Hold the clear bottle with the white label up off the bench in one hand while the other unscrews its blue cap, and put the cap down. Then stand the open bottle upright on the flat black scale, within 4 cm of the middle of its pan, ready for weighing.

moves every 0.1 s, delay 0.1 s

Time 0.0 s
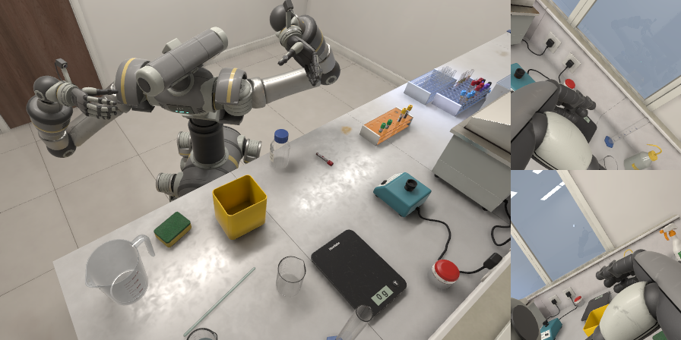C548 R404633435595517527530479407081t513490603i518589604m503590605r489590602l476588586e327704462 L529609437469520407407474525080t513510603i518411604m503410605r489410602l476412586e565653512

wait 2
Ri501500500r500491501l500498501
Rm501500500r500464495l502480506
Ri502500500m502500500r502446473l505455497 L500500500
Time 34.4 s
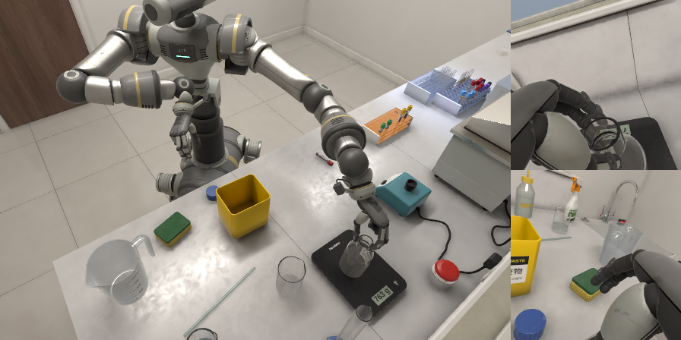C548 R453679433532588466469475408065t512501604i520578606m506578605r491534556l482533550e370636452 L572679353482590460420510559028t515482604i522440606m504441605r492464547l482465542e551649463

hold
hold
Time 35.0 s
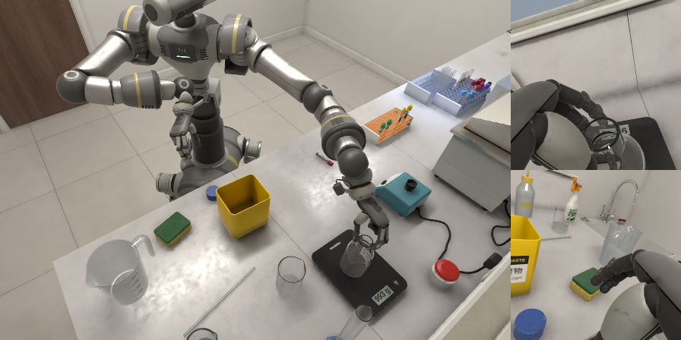C548 R453679433532588466469475408065t512501604i520578606m506578605r491534556l482533550e370636452 L572679353482590460420510559030t515484605i523439606m502442605r492464547l482465542e551649463

Lt500500499i500499500
Li500499500m499499500
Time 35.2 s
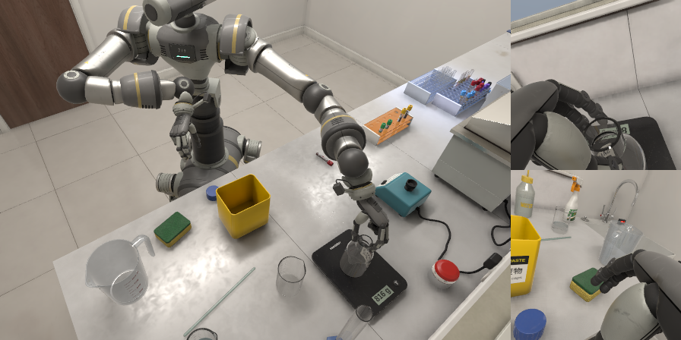C548 R453679433532588466469475408065t512501604i520578606m506578605r491534556l482533550e370636452 L572679353482590460420510559033t515485605i523438606m502440605r492464547l482465542e551650463

Lt500502500i500497500m499497500
L501499500t499506500i499494500m500493500r500501502l500501502
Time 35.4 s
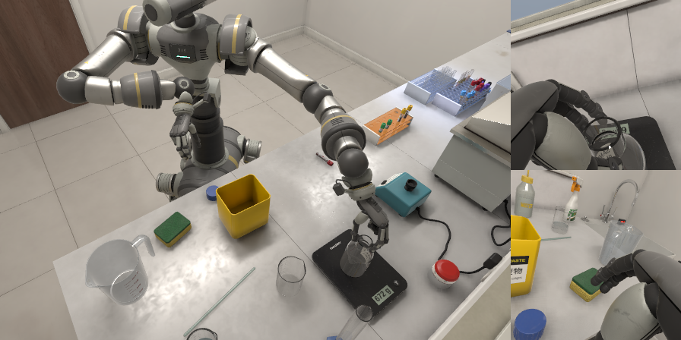C548 R453679433532588466469475408065t512501604i520578606m506578605r491534556l482533550e370636452 L572679353482590460420510559034t515485604i523437606m502440605r492464547l482465542e551650463

L501492500t498509500i498492499m502490500r500501503l500502504
L499483500t498510499i498491499m503488500r500503504l500501503
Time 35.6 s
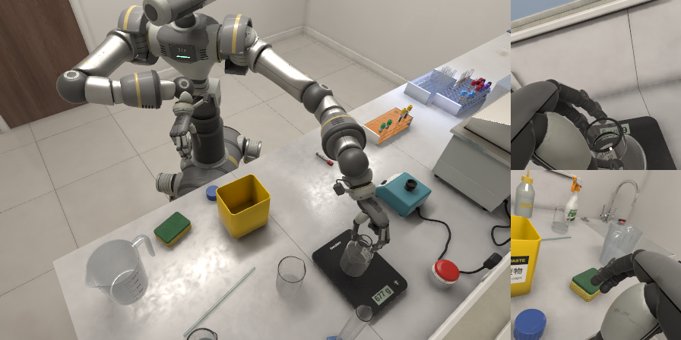C548 R453679433532588466469475408065t512501604i520578606m506578605r491534556l482533550e370636452 L572678353482590460420509559043t515489604i522432606m502434605r492465548l482466544e551649463

L498474502t498509500i498491500m503488500r500501505l500501505
L497469507499500499500t499508500i499490500m502488500
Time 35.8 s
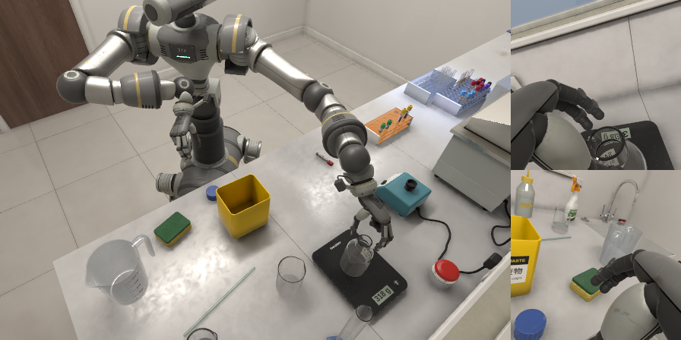C548 R453679433532588466469475408065t512501604i520578606m506578605r491534556l482533550e370636452 L572672354482590460420510559056t513495604i521427605m504427605r492466551l482467546e552647463

L491470519497499499500t499508500i499491500m501489500r500500503
L485473532496498498500m500494500
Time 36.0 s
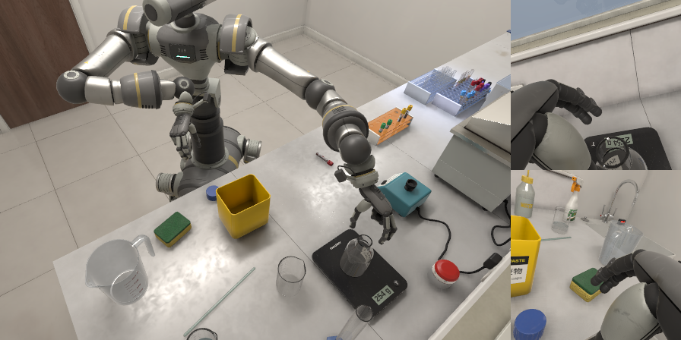C548 R453679433532588466469475408065t512501604i520578606m506578605r491534556l482533550e370636452 L570665357483589458419512558067t513500604i520421605m505420605r492466553l482467549e555646467

L481474540496498498500m500498500r500500502l501500501e529487539
L479474542496499498500t500501500m500501500
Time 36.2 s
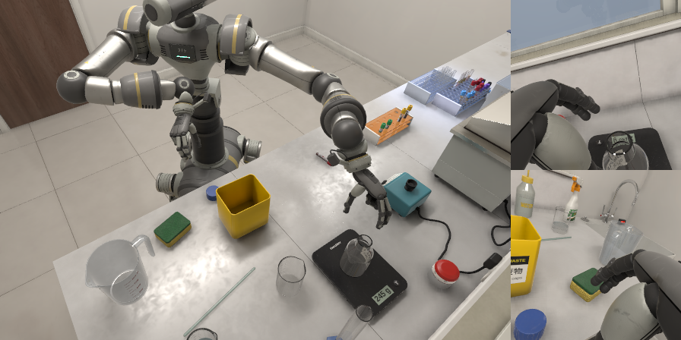C548 R453679433532588466469475408065t512501604i520578606m506578605r491534556l482533550e370636452 L566659366486588455419515556072t512503604i520418605m505417605r492466554l482467549e562643476

R500500500 L481477538496499498500
L484480533497499499500
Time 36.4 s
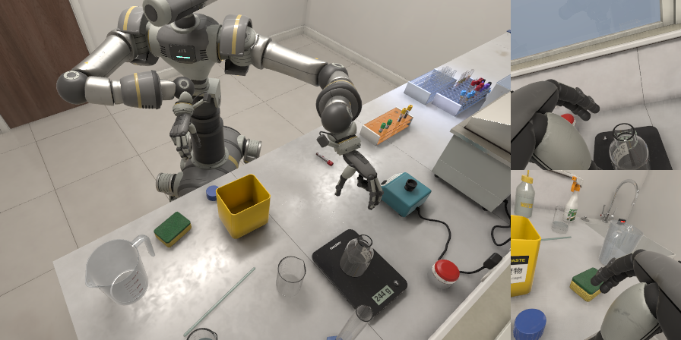C548 R453679433532588466469475408065t512501604i520578606m506578605r491534556l482533550e370636452 L561654374488587452418519555072t512503604i520418605m505418605r492466555l482467550e566640484

L488485525498499499500
L491490517498499499500
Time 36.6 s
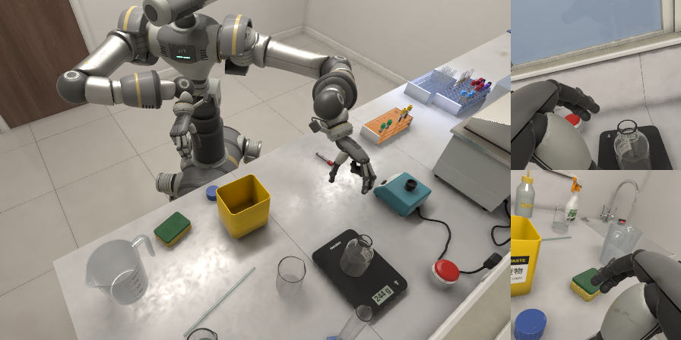C548 R453679433532588466469475408065t512501604i520578606m506578605r491534556l482533550e370636452 L559651380489586450418520554072t512503604i520418605m505418605r492466555l482467550e568638489

L495495508
L499498502
